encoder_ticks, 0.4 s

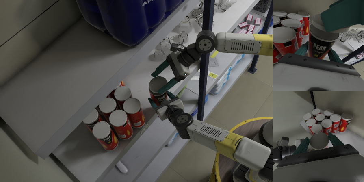R joints -18 6 11 88 21 47 140, 571 148 259, 43 65 -63, 84 -54 1, 79. L joints -4 -13 -11 128 70 20 87, 577 153 142, 83 -34 -45, -38 -93 0, 75. Camera 104 576 1199, 46 -30 -84, -74 -65 -17
1847,2111,2176,3054,2284,2580,3639,79,2000,1900,1926,3507,2842,2281,3041,75

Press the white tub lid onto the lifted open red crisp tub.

1837,2131,2179,3057,2264,2565,3653,76,2001,1899,1926,3507,2841,2282,3041,72
